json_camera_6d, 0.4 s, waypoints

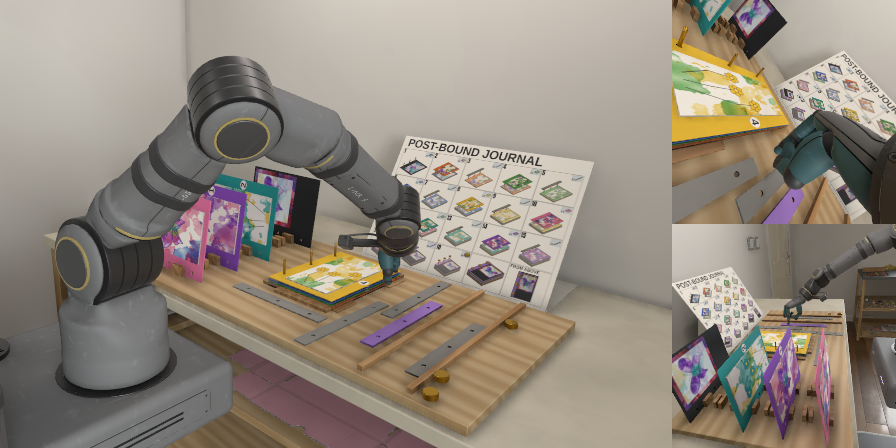R 92 100 987, -1 89 46, 18 -45 87, 0, tips 17 37 77, 13 47 107, 5 37 62. Base. Camera 1254, 5 -96 -28
{"arm": {"position": [0.092, 0.100, 0.987], "rotation": [-0.984, -0.092, 0.152, 0.177, -0.451, 0.875], "gripper": 0.000, "thumb": [0.017, 0.037, 0.077], "index": [0.013, 0.047, 0.107], "middle": [0.005, 0.037, 0.062]}, "base": [0.000, 0.000, 0.000]}

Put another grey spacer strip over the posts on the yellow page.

{"arm": {"position": [0.092, 0.100, 0.987], "rotation": [-0.984, -0.093, 0.150, 0.175, -0.450, 0.876], "gripper": 0.057, "thumb": [0.013, -0.009, 0.104], "index": [0.013, 0.089, 0.103], "middle": [0.005, 0.036, 0.063]}, "base": [0.000, 0.000, 0.000]}
